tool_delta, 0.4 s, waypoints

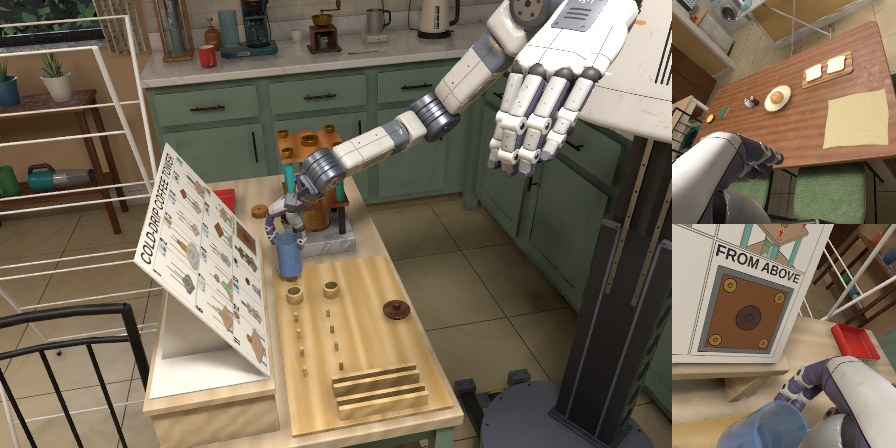R -145 652 997, 0 100 0, -87 0 50, 52, tips 15 12 124, 24 80 125, 6 80 125, -10 40 65, -21 39 58. L 192 211 486, 0 100 0, 76 0 64, 96, tips 15 12 123, 21 -106 124, 4 -106 125, -13 -107 122, -28 -104 102. Base. Camera 773, -3 52 85, 100 5 0

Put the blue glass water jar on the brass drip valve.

R500500440500500500484t501518498i499489499m500490498r500500496l501501496 L500500500 B500500500
